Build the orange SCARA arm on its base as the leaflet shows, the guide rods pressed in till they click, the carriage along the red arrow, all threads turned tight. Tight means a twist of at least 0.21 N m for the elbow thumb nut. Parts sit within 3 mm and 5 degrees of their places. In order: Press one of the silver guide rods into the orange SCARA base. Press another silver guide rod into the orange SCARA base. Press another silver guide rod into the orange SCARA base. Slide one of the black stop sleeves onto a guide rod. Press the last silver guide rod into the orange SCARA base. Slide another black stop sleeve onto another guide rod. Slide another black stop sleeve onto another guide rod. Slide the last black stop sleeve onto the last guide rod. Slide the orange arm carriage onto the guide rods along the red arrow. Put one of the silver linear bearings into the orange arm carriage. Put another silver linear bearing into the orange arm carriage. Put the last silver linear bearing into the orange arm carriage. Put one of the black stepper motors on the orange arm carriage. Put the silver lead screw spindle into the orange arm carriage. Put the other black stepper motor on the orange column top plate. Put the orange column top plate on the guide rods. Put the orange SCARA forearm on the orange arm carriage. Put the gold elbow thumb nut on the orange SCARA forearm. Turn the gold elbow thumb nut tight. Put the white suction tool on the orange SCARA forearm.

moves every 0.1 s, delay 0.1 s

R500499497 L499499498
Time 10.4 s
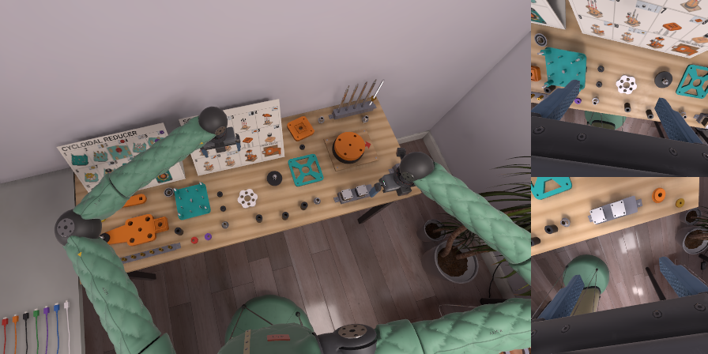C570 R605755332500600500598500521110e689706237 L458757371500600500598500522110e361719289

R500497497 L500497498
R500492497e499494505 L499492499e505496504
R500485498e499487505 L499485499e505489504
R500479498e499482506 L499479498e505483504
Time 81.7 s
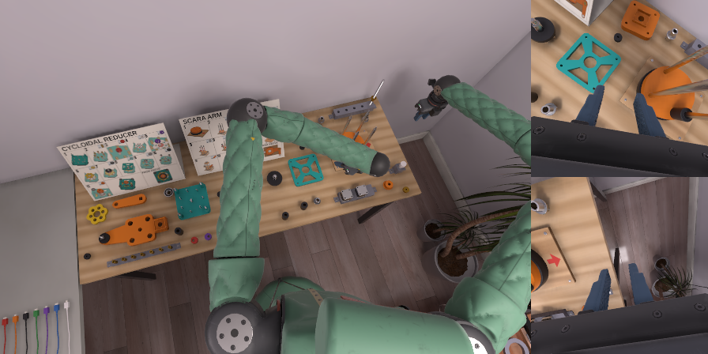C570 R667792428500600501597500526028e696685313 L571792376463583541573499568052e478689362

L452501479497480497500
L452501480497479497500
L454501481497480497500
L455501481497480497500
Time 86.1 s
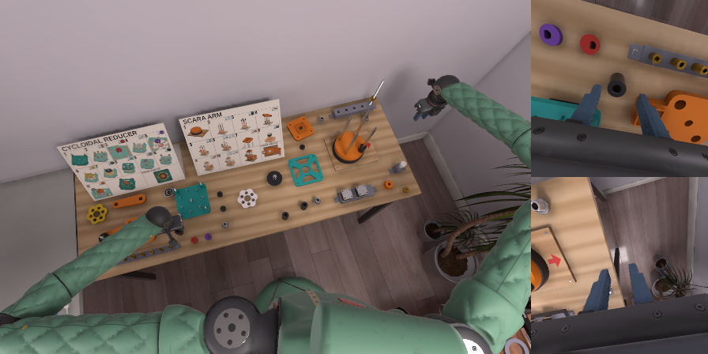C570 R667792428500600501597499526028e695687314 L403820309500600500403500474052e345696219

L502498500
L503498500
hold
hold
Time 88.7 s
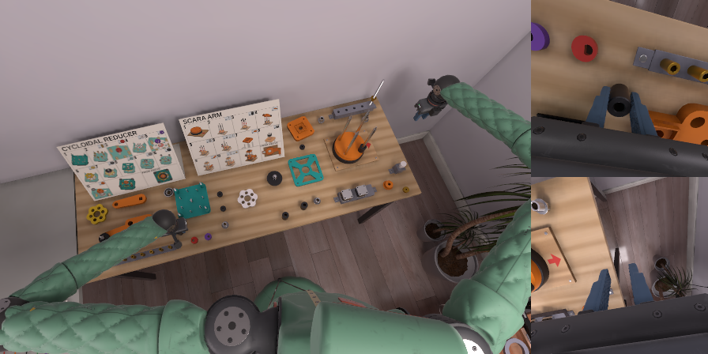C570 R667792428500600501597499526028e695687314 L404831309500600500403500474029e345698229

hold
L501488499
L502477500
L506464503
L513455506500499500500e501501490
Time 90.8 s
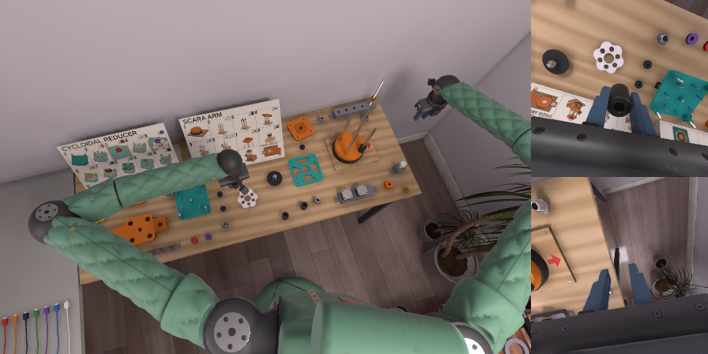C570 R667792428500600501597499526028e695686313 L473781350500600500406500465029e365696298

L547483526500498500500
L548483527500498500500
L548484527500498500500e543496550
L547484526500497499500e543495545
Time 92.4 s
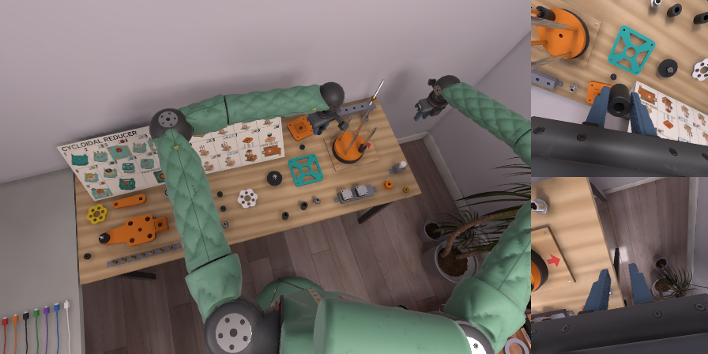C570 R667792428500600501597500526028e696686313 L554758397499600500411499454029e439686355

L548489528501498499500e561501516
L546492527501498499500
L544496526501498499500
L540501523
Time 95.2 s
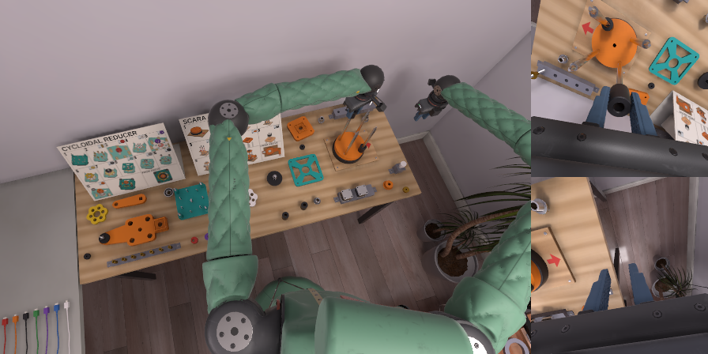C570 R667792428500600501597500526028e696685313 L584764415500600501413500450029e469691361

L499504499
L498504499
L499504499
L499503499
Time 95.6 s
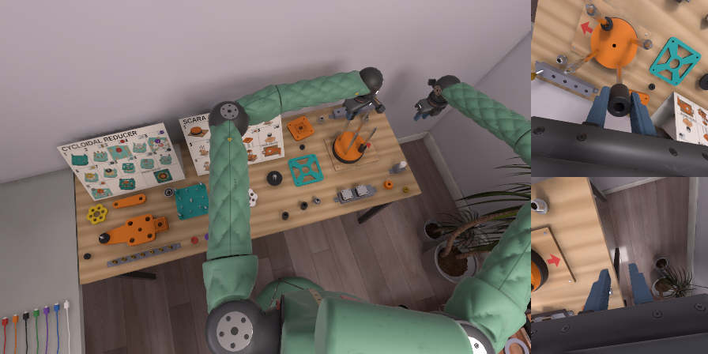C570 R667792428500600501597500526028e696685313 L584766415500600501413500450029e469692361

L499503499
L499503499
L499503498
hold
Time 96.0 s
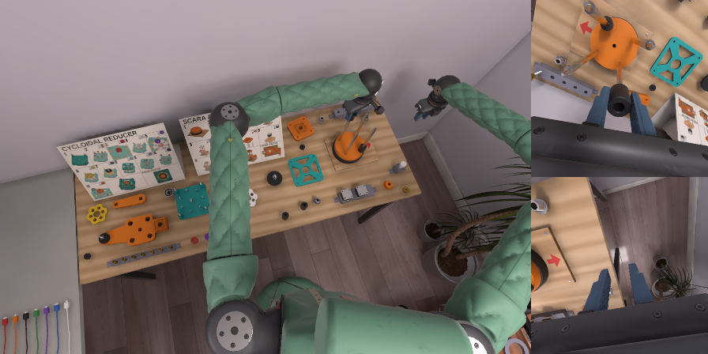C570 R667792428500600501597500526028e696685313 L584768415500600501413500450029e470693361

hold
hold
hold
L499499499497500498507
L499501498493500496500
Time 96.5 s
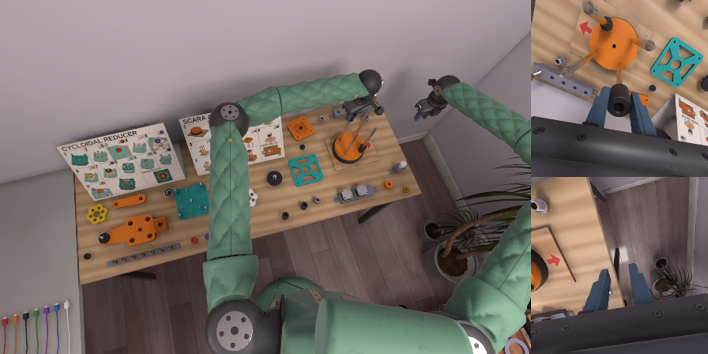C570 R667792428500600501597500526028e696685313 L584769415500600499413500450029e469694361

L499504498489500494500
L500506497486500492500
L500506496483500490507
L500506495482500489500
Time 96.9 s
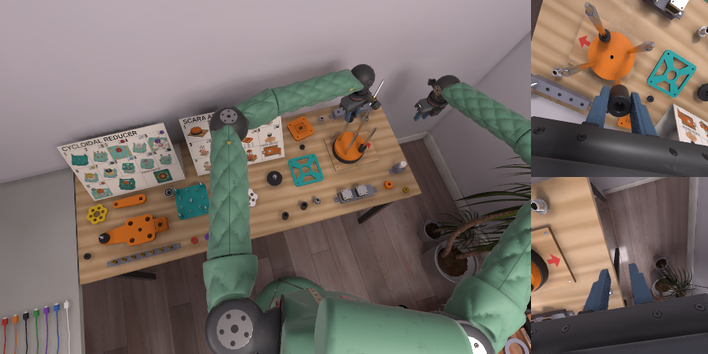C570 R667792428500600501597500526028e696685313 L585771414511597480413500450029e468702361

L500507496483500489500
L500507496483500490500
L500506496482500490500
L500506496483500490500
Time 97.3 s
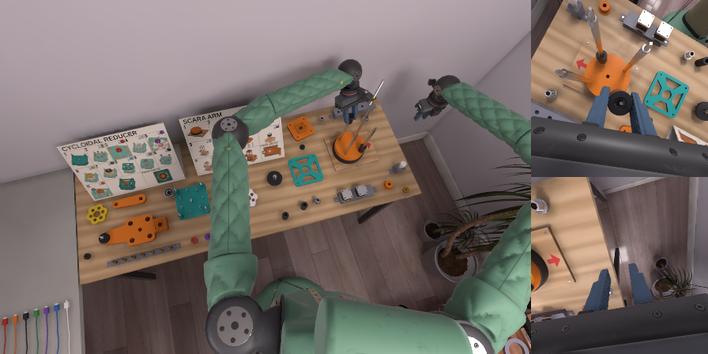C570 R667792428500600501597500526028e696685313 L585774414524587457413500450029e470713360

L500507496485500491500
L500510497489500494500
L500517498
L499524498500500500500
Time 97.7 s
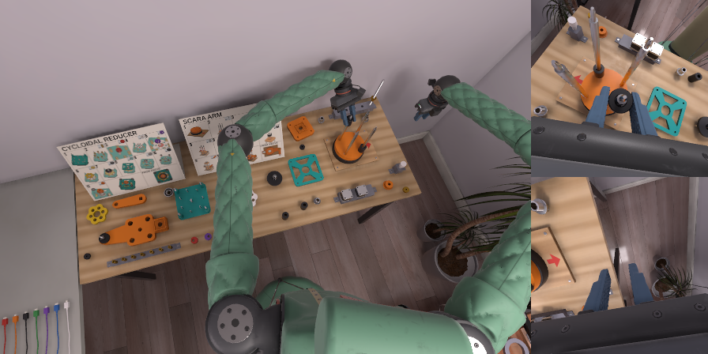C570 R667792428500600501597500526028e696685313 L585779413532577444413500450029e473722359

L499532498
L499538498
L499539499
L499540498
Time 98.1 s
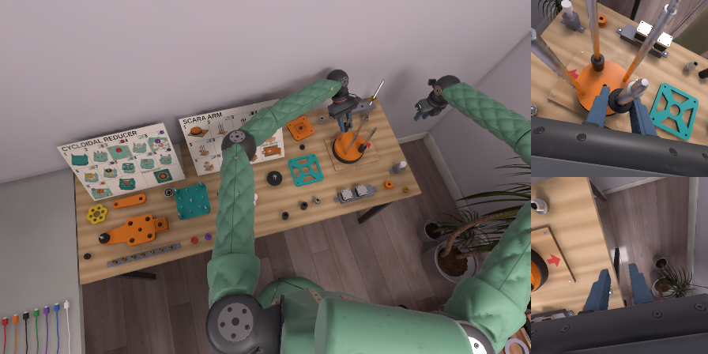C570 R667792428500600501597500526028e696685313 L585794413532577445413500450029e475729357

L499540498
L499538498
L499529498
L499519498
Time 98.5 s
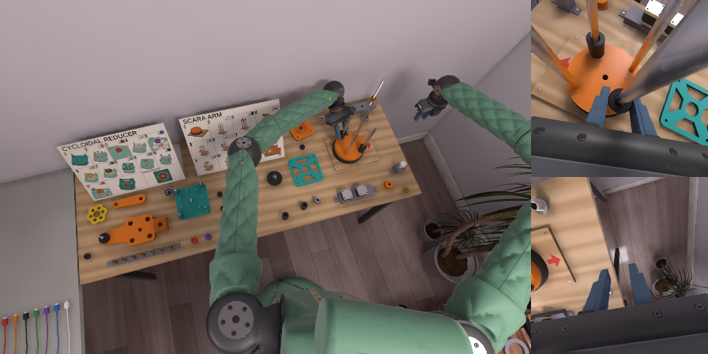C570 R667792428500600501597500526028e696685313 L585810413532577445413500450029e479737355

L499511498
L499507498
L499503499
hold
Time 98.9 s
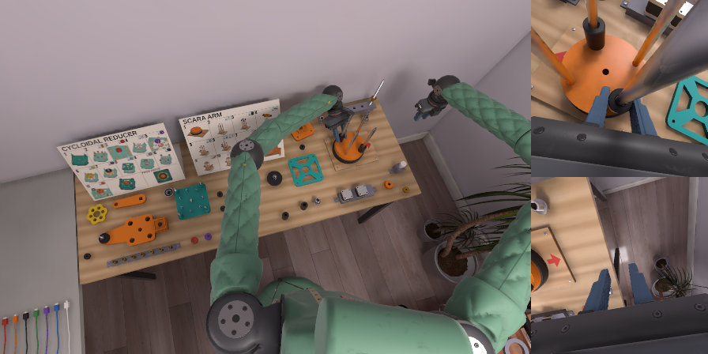C570 R667792428500600501597500526028e696685313 L585814413532577445413500450029e481738355

hold
hold
L499498498
hold
hold
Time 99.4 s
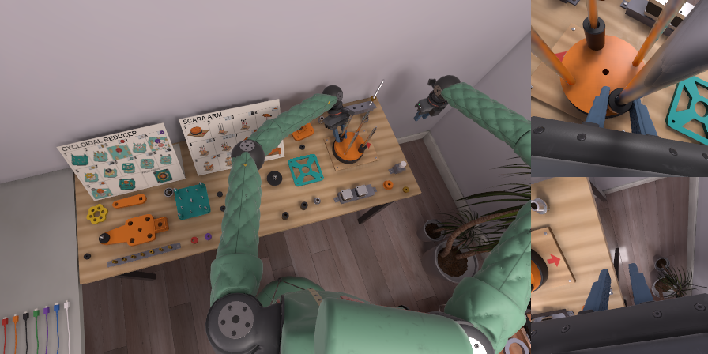C570 R667792428500600501597500526028e696686313 L585814413532577445413500450029e481738355

hold
L498498498500500500515
hold
L499498499
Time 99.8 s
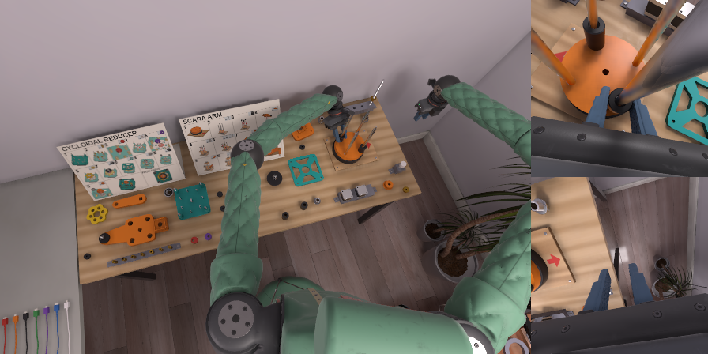C570 R667792428500600501597500526028e696685313 L585814413531577445413500450043e480738355

hold
hold
L496492503
L493485509
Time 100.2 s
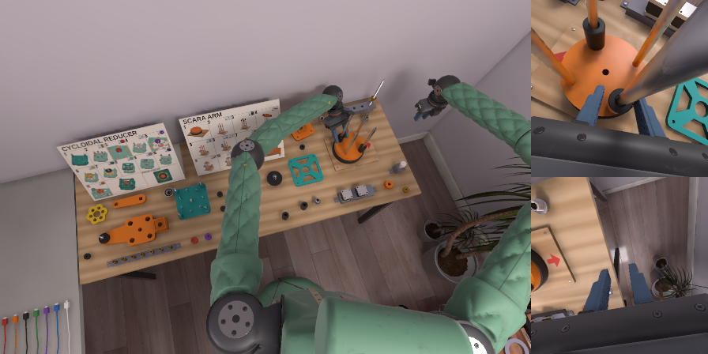C570 R667792428500600501597500526028e696685313 L585814413531577445413500450044e481738355

L489477515
L488473517
L490471514
L494471508
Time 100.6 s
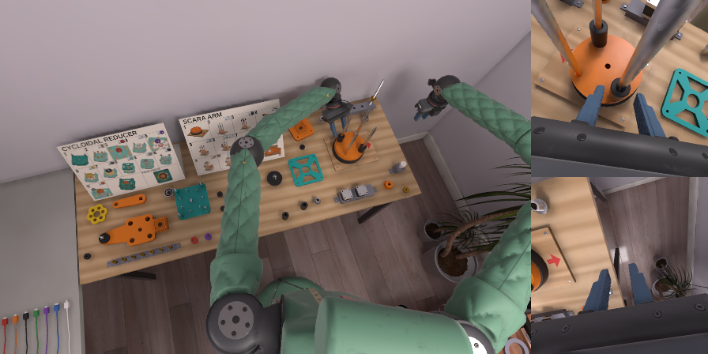C570 R667792428500600501597500526028e696685313 L581805420531577445413500450044e480732356

L497463502
L498452499
L498444498
L497443496
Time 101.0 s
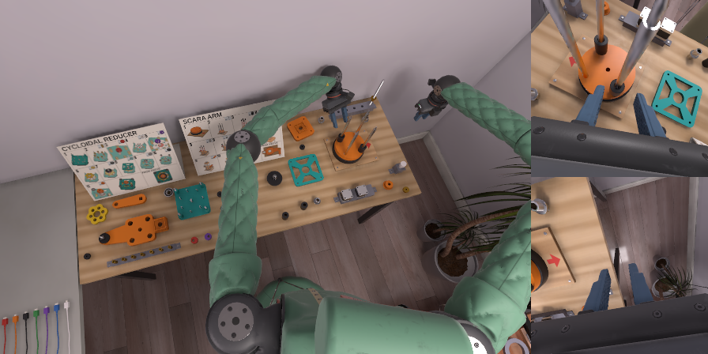C570 R667792428500600501597500526028e696685313 L581788421531578445413500450044e476724359

L496441495
L496443493
L493444490
L490444484
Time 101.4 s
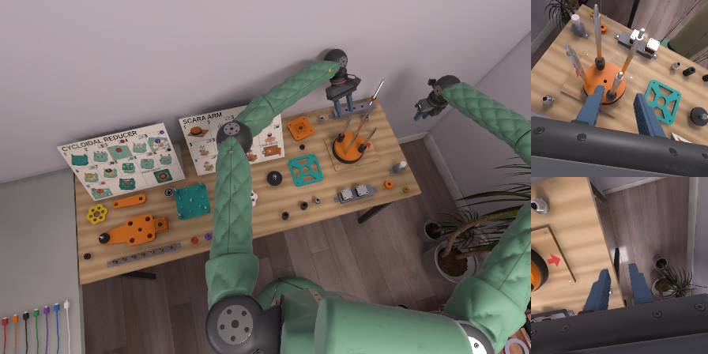C570 R667792428500600501597500526028e696685313 L579764419531578445413500450044e468713360

L484455474
L477465465500500500508
L472484458
L470501454499500499500
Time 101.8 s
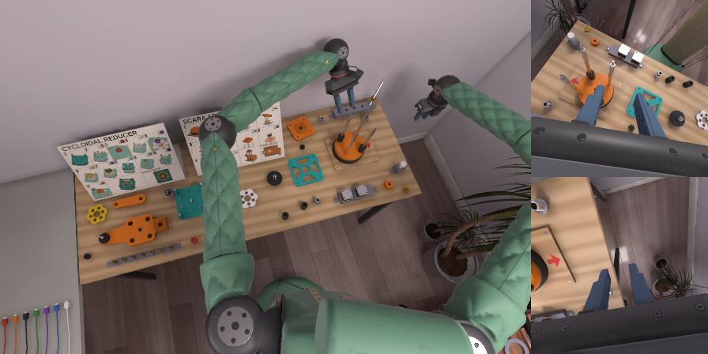C570 R667792428500600501597500526028e696685313 L572747408531578446414500450045e451707358

L471516454
L471523455
L473528456
L473530457
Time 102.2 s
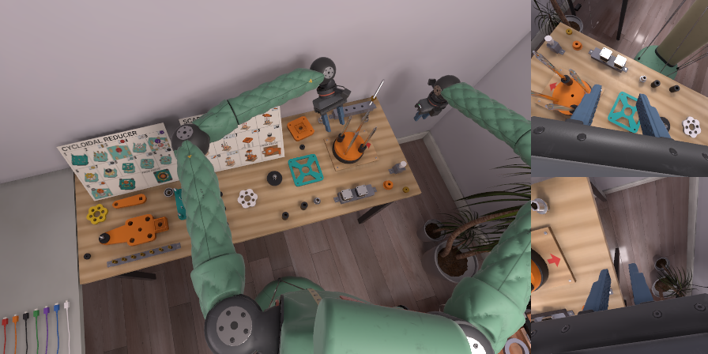C570 R667792428500600501597500526028e696686313 L560754389532578446414500450052e432713351

L474532458
L473532459
L474532460
L474534460
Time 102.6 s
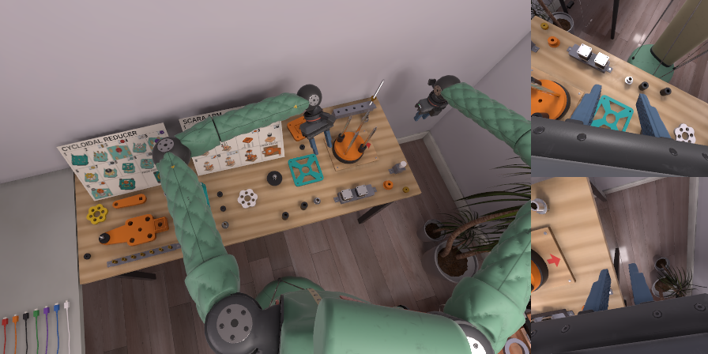C570 R667792428500600501597500526028e696686313 L550768372532577445414500450052e417721343

L476533461
L476534461e477515482
L475535461
L475536461
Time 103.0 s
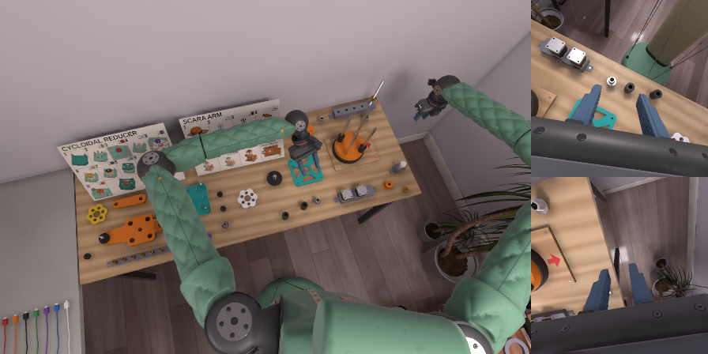C570 R667792428500600501597500526028e696686313 L540782355532577445414500450052e405726334

L476536462
L476535463
L476536463
L477537464
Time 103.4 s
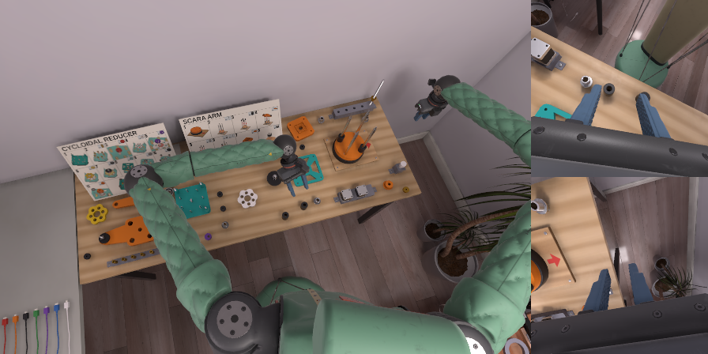C570 R667792428500600501597500526028e696686313 L530798340532577445414500450052e395733325

L478539466
L481537470
L486532478
L492522488e500508496
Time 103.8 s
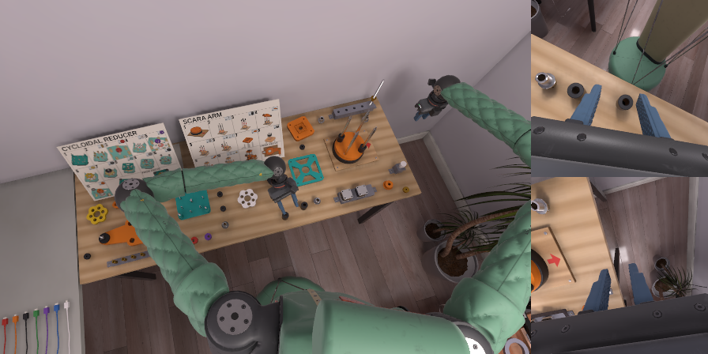C570 R667792428500600501597500526028e696686313 L522814327532577445414500450052e389739316

L497511495
L499504498500500500500
hold
hold
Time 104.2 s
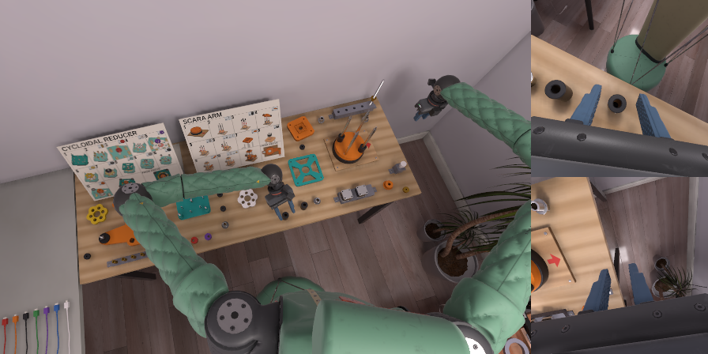C570 R667792428500600501597500526028e695686313 L521819325532577445414500450052e389739316

L499507498
L499516498499501499500
L499520498
L499519499500500500500
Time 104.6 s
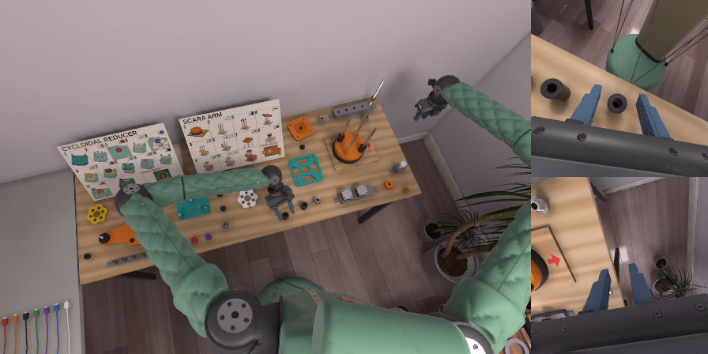C570 R667792428500600501597500526028e695686313 L521823325532576444413500450052e390742315

L499516499
L499512499
L500505499
hold
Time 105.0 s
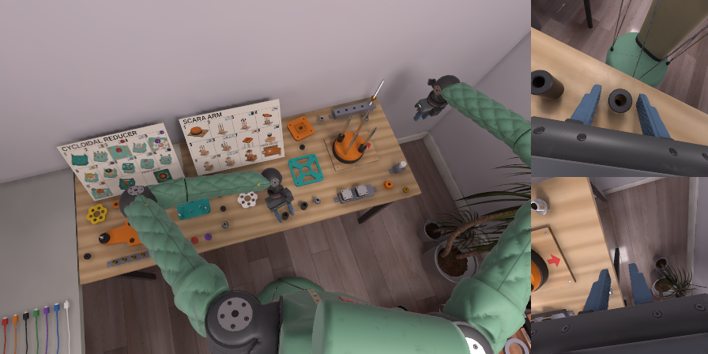C570 R667792428500600501597500526028e696686313 L520830325532576444413500450052e391744315

hold
L499499499500500500460
L499499499500500500460
L499499499500500500460
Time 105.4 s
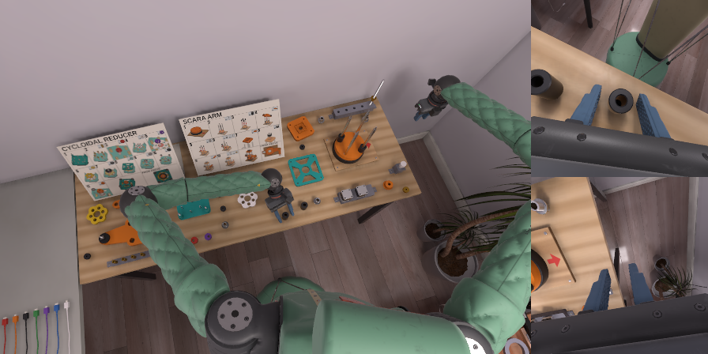C570 R667792428500600501597500526028e695686313 L521830324532576444413500450035e391744315

L500498499500500500471
hold
hold
hold
L499490500
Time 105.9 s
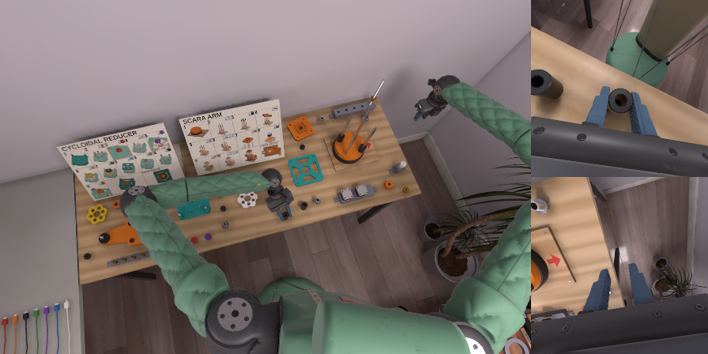C570 R667792428500600501597500526028e695686313 L521830324532576444413500450029e391744315

L500479501
L506466507
L513458514e509487516
L520454521e516485523
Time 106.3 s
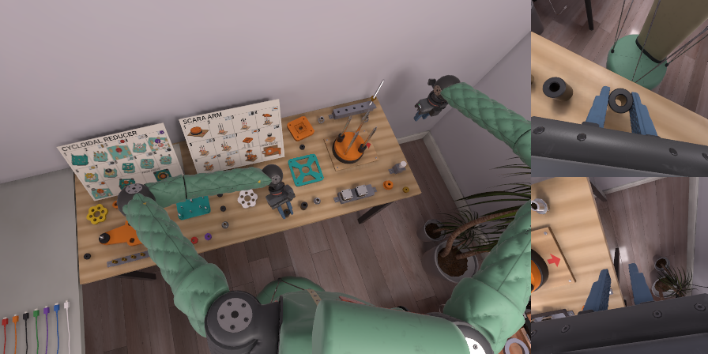C570 R667792428500600501597500526028e696686313 L523818328532577444413500450029e391740318

L523456525
L525459527
L526460529
L528461530
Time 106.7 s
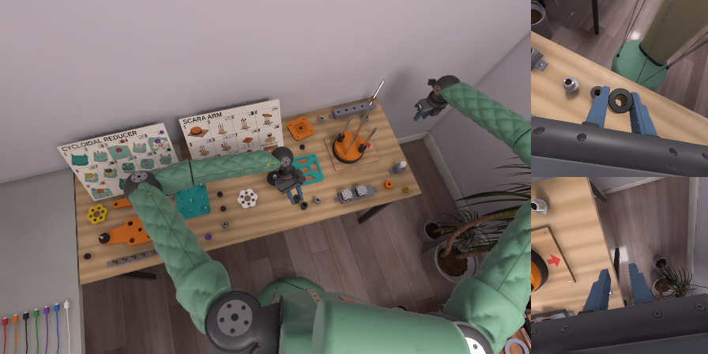C570 R667792428500600501597500526028e696686313 L535798341532576444413500450029e399734328

L528463530
L528465531
L528465532
L529466532
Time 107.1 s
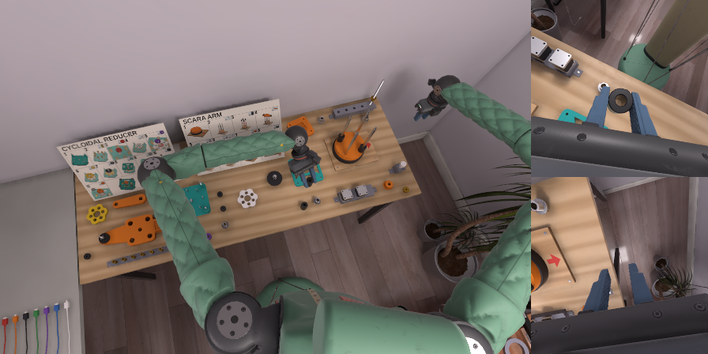C570 R667792428500600501597500526028e696686313 L546786353532576444413500450029e411729338

L530467533
L530469533
L530470534
L531471534
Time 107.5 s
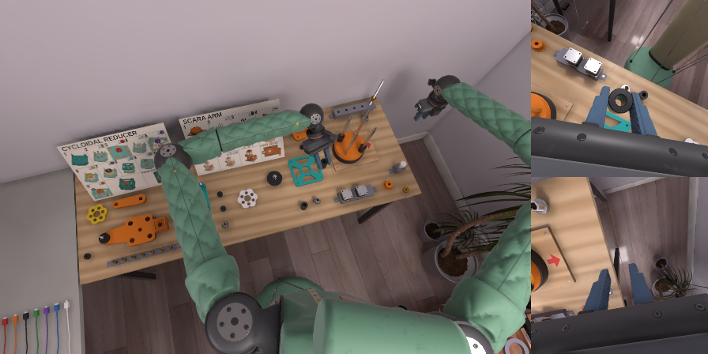C570 R667792428500600501597500526028e696686313 L559773368532576444413499450029e425724347

L532471535e545485521
L532474535e547488519
L532475537e549490517
L533477537e553491516
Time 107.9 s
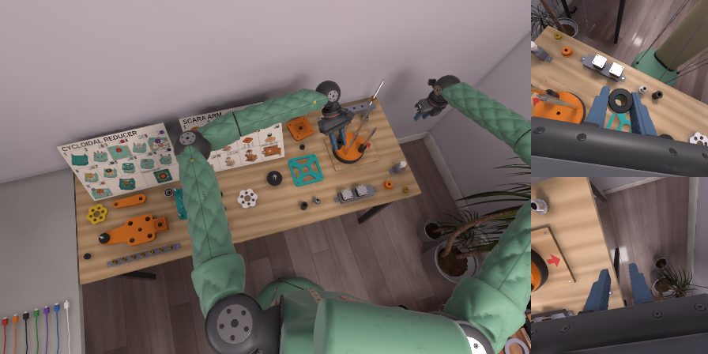C570 R667792428500600501597500526028e696686313 L573762383532576443413500450029e443718354

L534477538
L534481537
L535482538501499499500
L535486539
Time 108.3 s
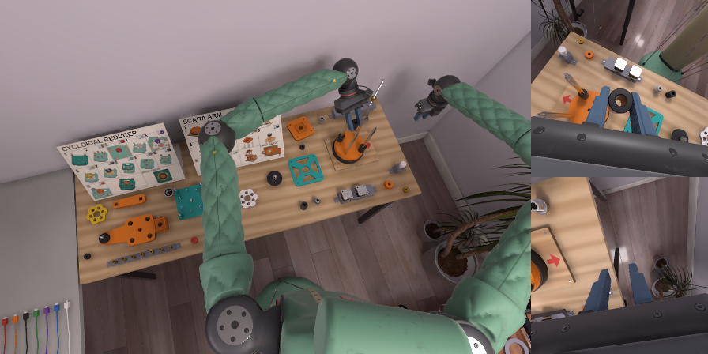C570 R667792428500600501597500526028e696686313 L588754400532576444413500450029e463712360

L535491539
L532500536
L528508531
L517514519
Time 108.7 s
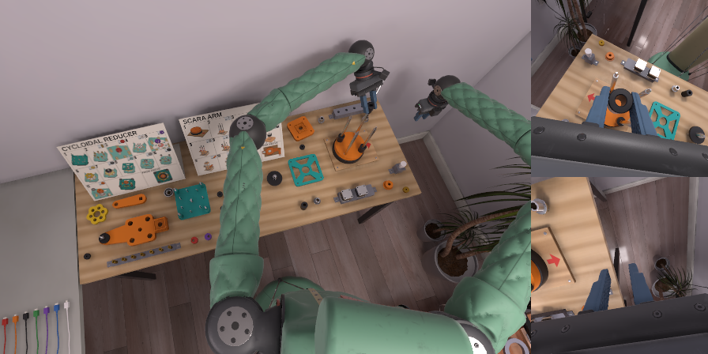C570 R667792428500600501597500526028e696685313 L603754417533576444413500450029e488709361

L507515508
L499510501
hold
L498499499
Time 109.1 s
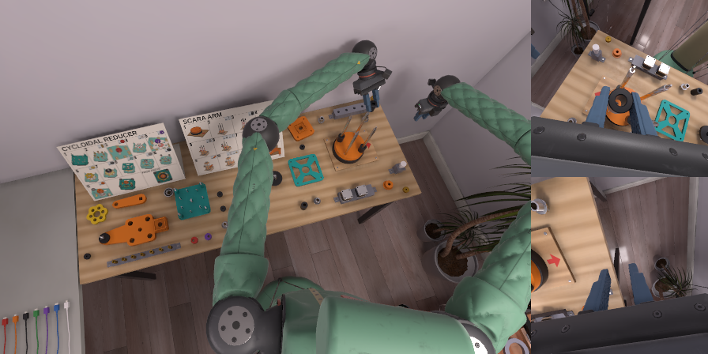C570 R667792428500600501597500526028e696685313 L604758418533576444414501450029e492711360

hold
hold
L499501498500500501500
L498503498
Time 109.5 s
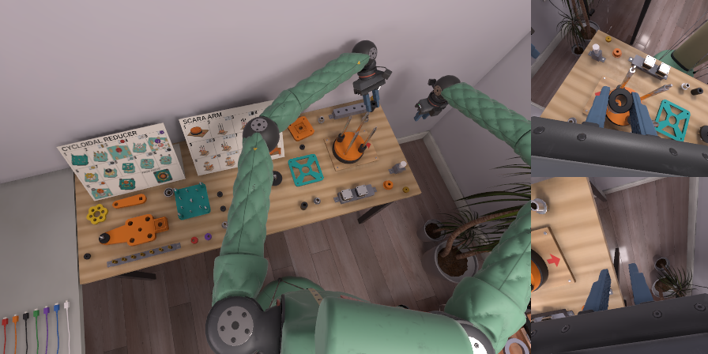C570 R667792428500600501597500526028e696685313 L604759418532576444414500450029e493711360

L498504498
L498504498
L498504498
L498504499
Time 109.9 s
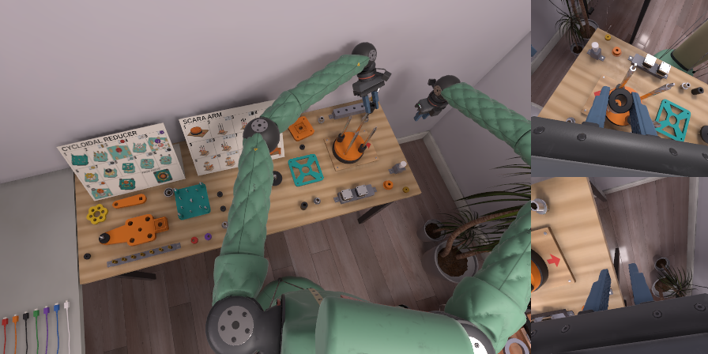C570 R667792428500600501597500526028e696685313 L604761418532576444414500450029e493712360

L498504499
L499504498
L499504498
L499504499
